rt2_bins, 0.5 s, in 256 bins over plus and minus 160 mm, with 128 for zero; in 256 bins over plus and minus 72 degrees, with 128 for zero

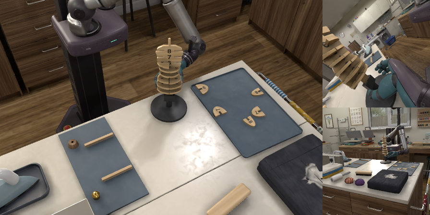R 507 172 967, 82 -52 -24, -53 -85 0, 63, tips 15 9 125, 21 87 126, 4 86 125, -12 86 122, -27 85 110. Base. Camera 1324 -360 1950, -56 34 -75, 50 86 1

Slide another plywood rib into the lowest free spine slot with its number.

0 148 115 122 128 128 128 92 128 122 128 128 129 128 128 130 128 128 128 128 128 128 128 128 128 128
